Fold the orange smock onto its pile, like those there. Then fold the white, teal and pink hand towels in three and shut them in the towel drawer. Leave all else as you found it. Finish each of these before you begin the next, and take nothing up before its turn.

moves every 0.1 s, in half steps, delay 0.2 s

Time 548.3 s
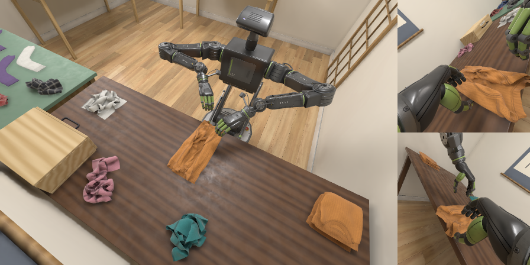C556 R526694427507589455515454412052t515513624i521580625m504581625r487581621l472583609e458666518 L544692387466593484584538539052t515487624i521420625m504420625r487419622l473417609e658646401

R489524470486526500500 L519534566488480521500
R491522471486526500500 L518530564489482522500
R496514482490516500500 L511518543494488515500
L504504515
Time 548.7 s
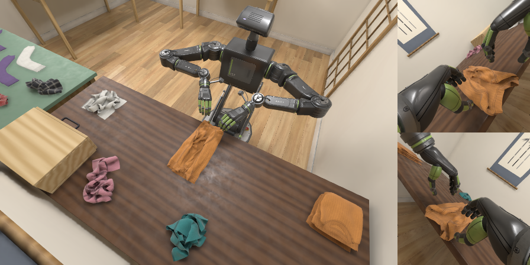C556 R523699421499584445498445416052t515513624i521580625m504581625r487581621l472583609e461676510 L549699400456585470571553546052t515487624i521419625m504420625r487419622l473417609e658662399

L500498503
hold
R502498501
hold
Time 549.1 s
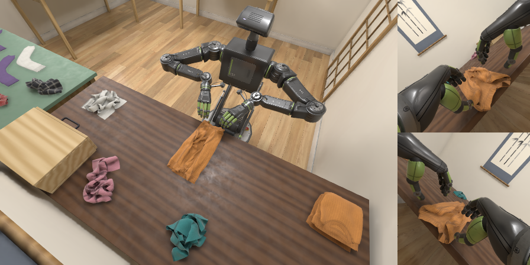C556 R523700419496582443494443418052t515513624i521580625m504581625r487581621l472583609e461677509 L549701404453582467566557548052t515487624i521419625m504420625r487419622l473417609e658664399

hold
L500500500
hold
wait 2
R500512503494504501500t500490500i500510500m500510500r500510500l501507500e504512498 L502512504495496504500t500510500i500490500m500490500r500490500l500493500
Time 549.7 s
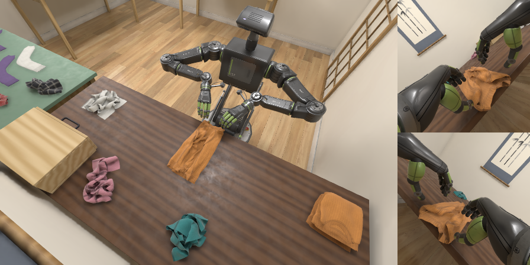C556 R523700419496582443494443418052t515513624i521580625m504581625r487581621l472583609e461677509 L549701403453582467567557548052t515487624i521419625m504420625r487419622l473417609e658664399

R499526504486508502500e507532500 L503526507490494510500l500492499
R501534506484508501500e512544501 L503532507491492513500e487544501
R504534505484508501500i500503500l500503499e510546503 L503532507491492513500l500497499e486542500
R502532504483508503500 L503532507489492512500
